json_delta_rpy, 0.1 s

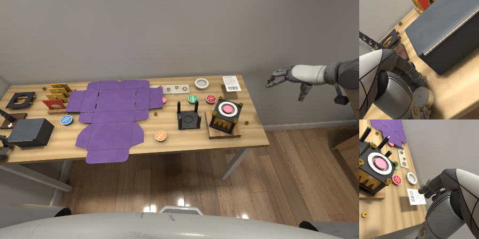R 584 -373 1046, 25 -7 -97, 56 82 9, 104, tips 9 -10 133, 25 112 135, 7 113 135, -11 113 131. L 382 799 818, -1 7 -100, -99 -10 0, 32, tips 15 -26 134, 26 -74 135, 7 -74 135, -11 -44 65. Base. Head 3 56. Camera 124 5 1512, 56 3 -83, 5 -100 0

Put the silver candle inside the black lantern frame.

{"left": {"position": {"x": 0.1, "y": -0.9, "z": 10.8}, "grip": 0.16, "ring": {"ring_x": 0.0, "ring_y": -0.2, "ring_z": -1.8}}}
